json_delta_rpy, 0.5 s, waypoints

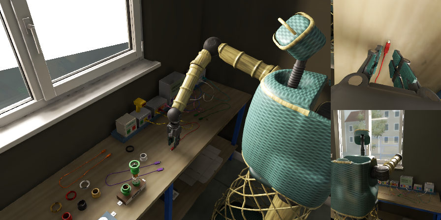R 585 140 47, 0 0 -100, 100 9 0, 30. Camera -107 1064 1162, 51 -62 -59, -77 -64 1

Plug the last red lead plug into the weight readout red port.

{"arm": {"position": {"x": -1.1, "y": -0.8, "z": -30.1}, "rotation": {"roll": 0.0, "pitch": -0.1, "yaw": -0.1}}}
